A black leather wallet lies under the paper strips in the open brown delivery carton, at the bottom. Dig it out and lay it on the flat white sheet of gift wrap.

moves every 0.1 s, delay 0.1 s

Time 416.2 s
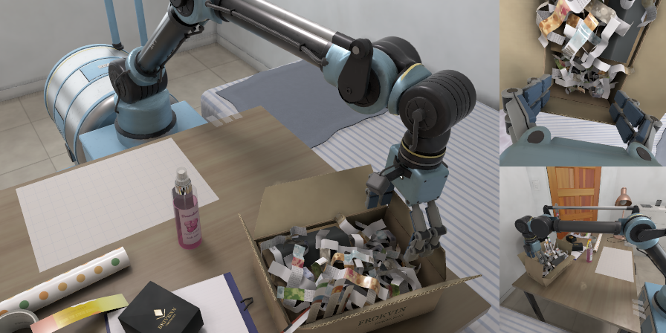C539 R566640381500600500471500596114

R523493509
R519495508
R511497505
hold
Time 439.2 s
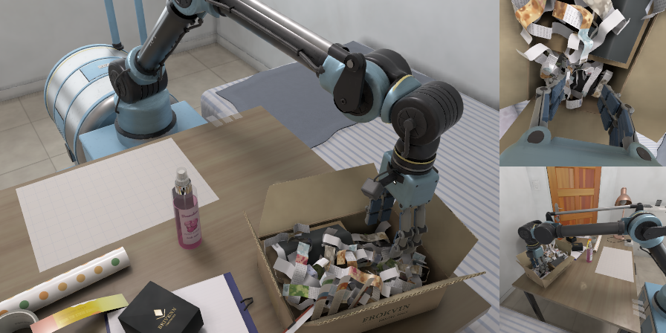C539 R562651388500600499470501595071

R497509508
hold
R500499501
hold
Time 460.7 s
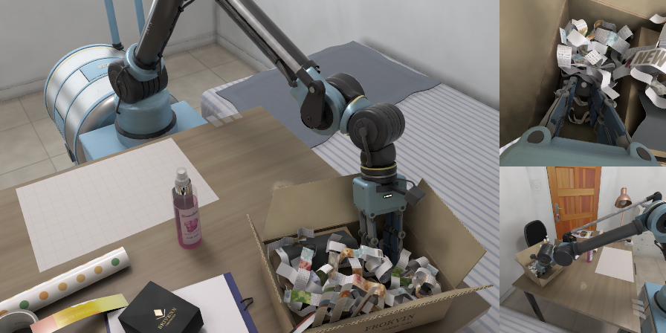C539 R563666386512590458404500472030

hold
hold
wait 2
R500499500500500500496
R500499500500500500508
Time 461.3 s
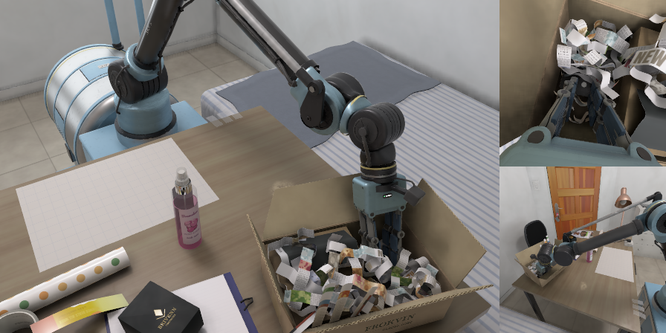C539 R563666386512590458404500472028

hold
hold
hold
hold
R499498500500500500510
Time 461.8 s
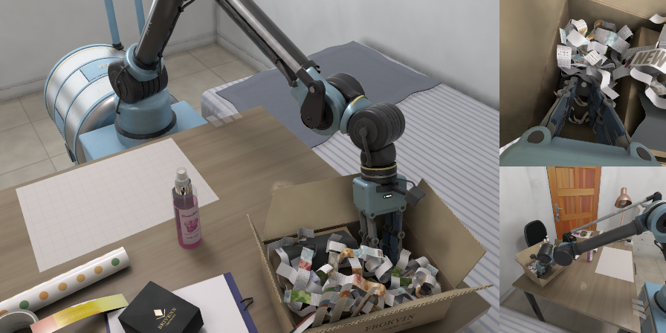C539 R563666385512590458404500472028

R499498500500500500507
R499499498
R500500498499500500495
R500501498
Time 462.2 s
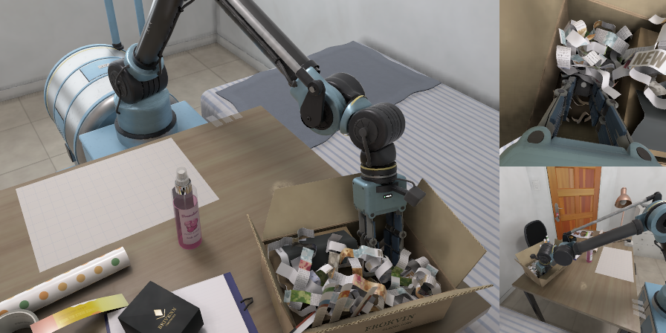C539 R562666385512590459404500472033

R500501500
hold
R500501500500500500493
hold
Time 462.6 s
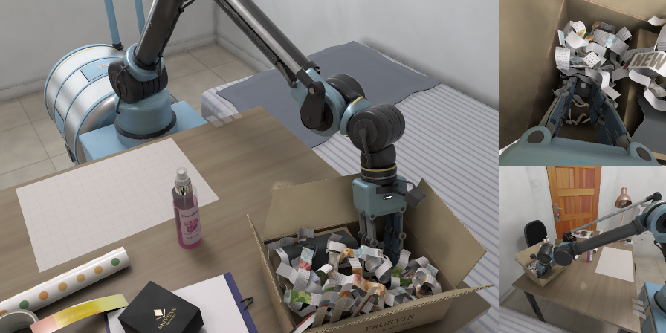C539 R563666385512590458404499472030

hold
hold
hold
R500501499500500500496
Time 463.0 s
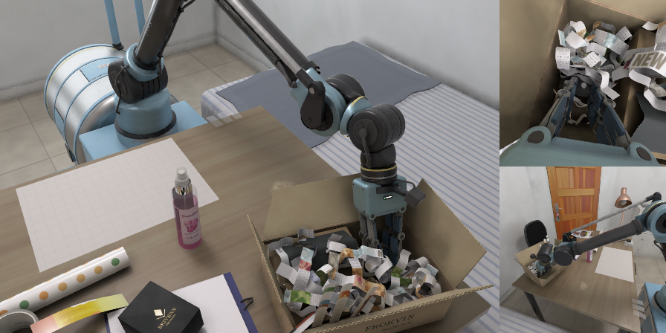C539 R563666385511590458404499472028

R500501499500500500508
hold
hold
hold
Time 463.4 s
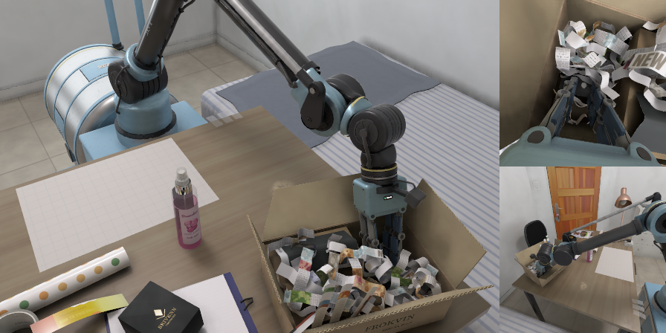C539 R563666385511590458404499472028

hold
R500494500500500500500
R500487500501500500500
R499482501502500500500
R499481501502500501500
R500481501502500501500
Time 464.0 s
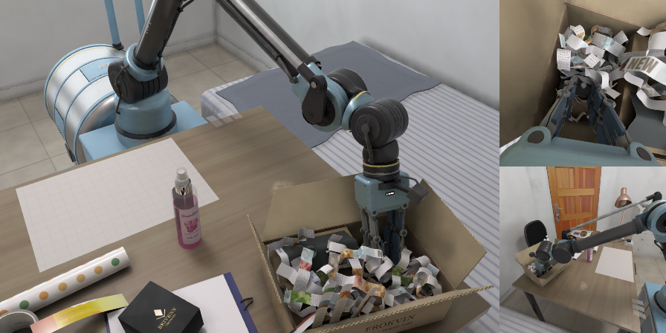C539 R562661384511591460404500472028

R500480501503500501500
R499478501506500501500
R499476502509500502500
R500475502510500503500
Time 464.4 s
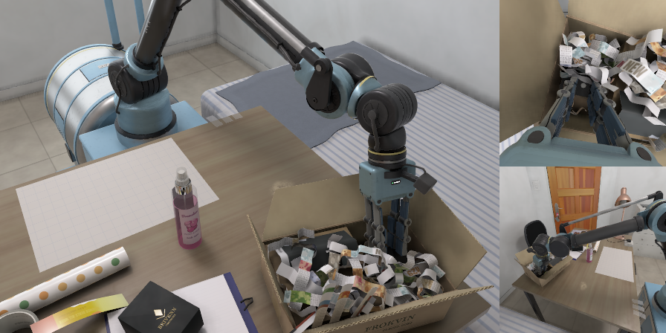C539 R562653385509594467404500472028

R500475502510500504500
R499476502511500504500
R498478502512500503500
R498480502512500503500
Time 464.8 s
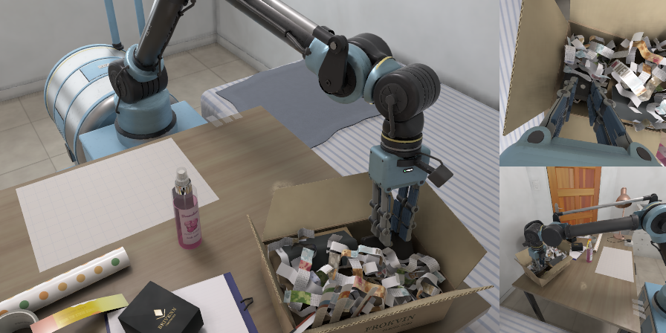C539 R563643385504598482404499472028

R498482503510500503500
R500489503506500502500
hold
R500499501
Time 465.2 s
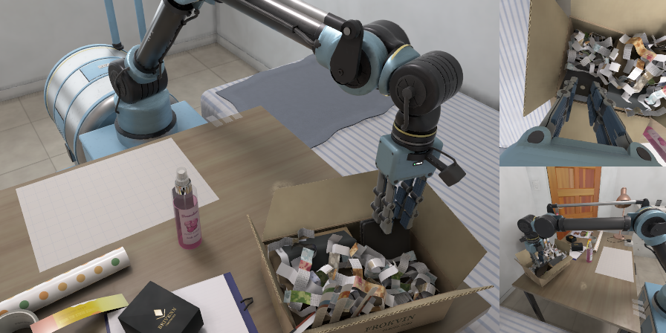C539 R562638386501600495404500472028

hold
hold
R499490503502500500500
R498482506503500501500
R497478506503500501500
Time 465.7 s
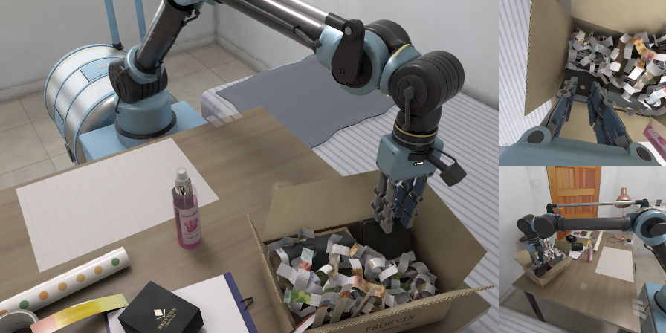C539 R562636387501600496404500472028

R498477506502500501500
R498473505
R499468504501500500500
R499466502
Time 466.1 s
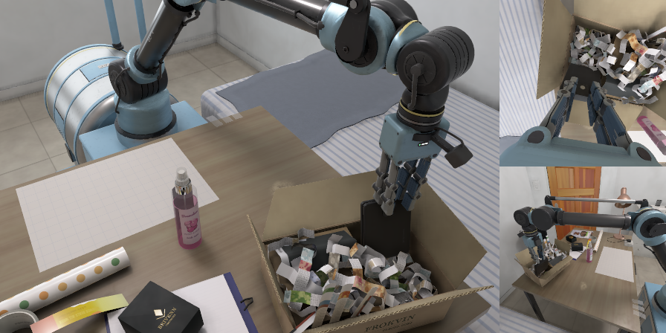C539 R562626389500600499404499472028

R499467502
R499471503
R499477502
R499487501
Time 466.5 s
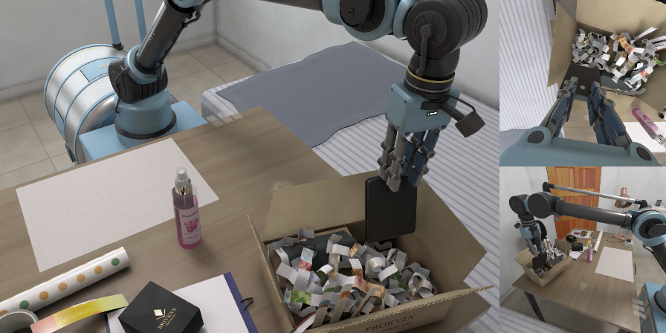C539 R562613389500600500404500472028

R499495501
hold
hold
R497489509
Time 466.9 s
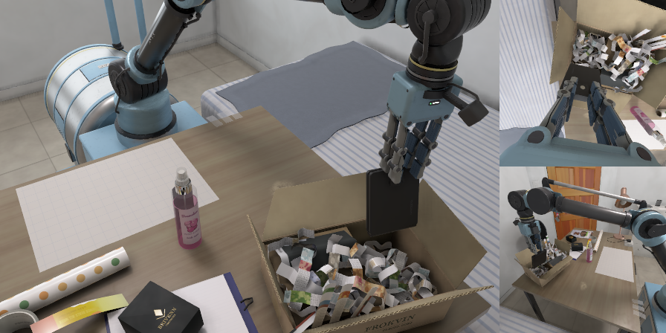C539 R561612389500600500404500472028

R494479518
R489470527
R484470531
R474476534500501500500
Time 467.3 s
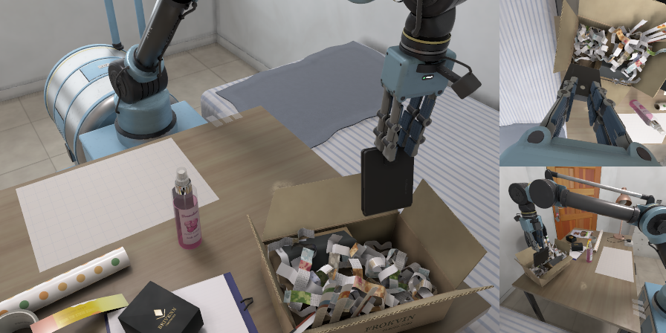C539 R558602399500600499404500472028

R464487532500502500500
R456495531500502500500
R453499530500502500500
R452501530500502501500
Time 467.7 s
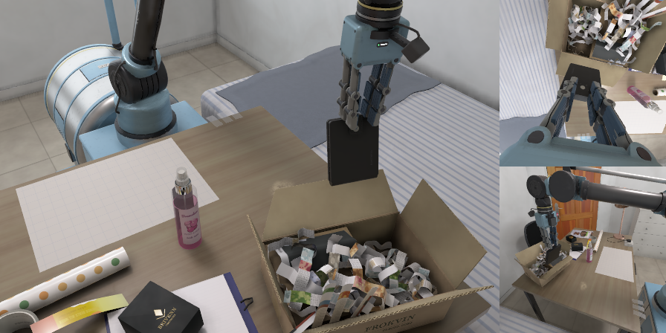C539 R541599412501600499403500475028

R451502530501502501500
R451501530501502501500
R451501530501503500500
R451502530
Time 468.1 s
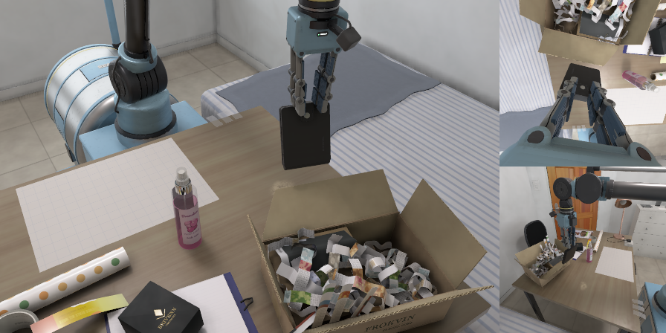C539 R521601425500600499402500478028

R450502529500502501500
R451502528500502501500
R451503526500502501500
R450505522500502501500
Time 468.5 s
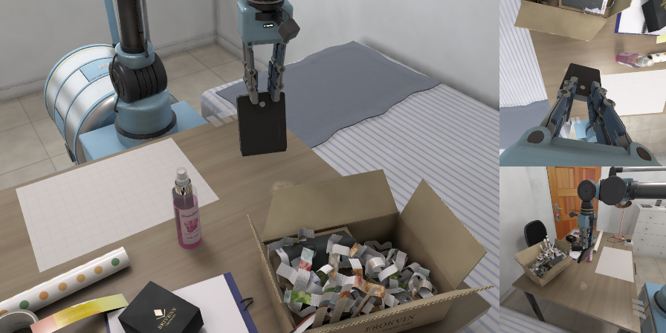C539 R501603436500600499402500481028

R450506518500503501500
R450508513500505500500
R449510509500507500500
R449511505500509501500
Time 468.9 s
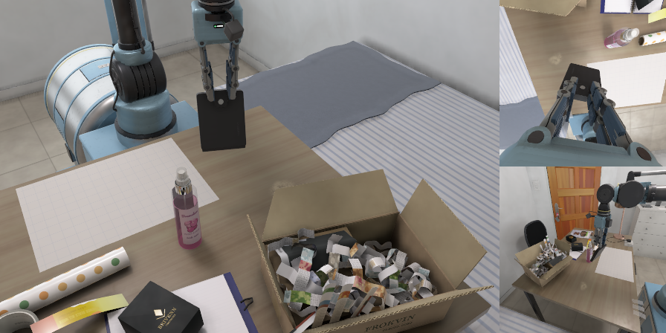C539 R480607443501600499401501488028

R449512502500510501500
R448515497500511501500
R447517493500512501500
R447517490500512501500
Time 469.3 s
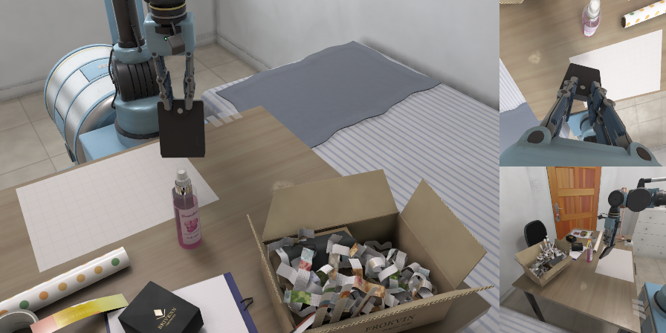C539 R459613442500600499400500503028

R447518489500512501500
R447518488500511501500
R448518488500511501500
R451519489500511501500
